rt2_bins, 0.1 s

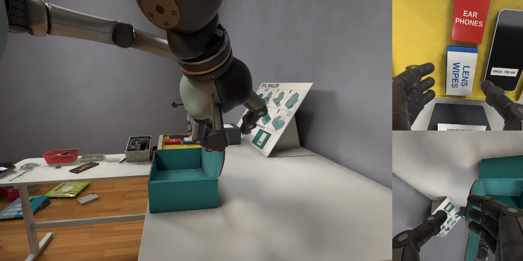R 638 -165 190, 38 62 -69, -93 26 -28, 30, tips 0 -25 145, 23 23 147, 0 23 147, -23 23 147. L 638 416 64, 0 0 -100, 0 100 0, 68, tips 0 44 145, 23 -42 147, 0 -42 147, -23 -42 147. Base. Camera 538 -509 269, 12 97 -22, 99 -12 -1

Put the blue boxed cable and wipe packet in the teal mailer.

0 128 128 128 128 128 128 195 128 128 128 128 128 128 128 128 128 128 128 128 129 129 119 128 128 128 118 128 128 128 128 128 128 128 128 128 128 128 128 128 128 128
